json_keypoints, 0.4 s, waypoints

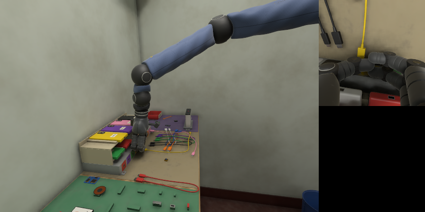R 934 -51 824, 16 -5 -99, -30 95 -9, 0, tips 0 -7 156, 15 3 156, -15 3 157. Base. Camera 495 499 1200, 49 -84 -23, -87 -49 -5
{"arm": {"points": [915.6, -45.2, 942.0, 937.3, -60.5, 824.6, 931.3, -41.6, 822.7], "thumb": [0.0, -6.8, 156.4], "index": [15.2, 2.7, 156.3], "middle": [-15.2, 3.2, 157.0]}, "base": [0.0, 0.0, 0.000]}

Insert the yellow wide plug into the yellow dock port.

{"arm": {"points": [905.7, -48.3, 955.4, 927.6, -65.3, 838.0, 920.6, -43.2, 835.8], "thumb": [0.0, -16.1, 157.8], "index": [15.2, 14.6, 159.4], "middle": [-15.2, 14.3, 159.5]}}
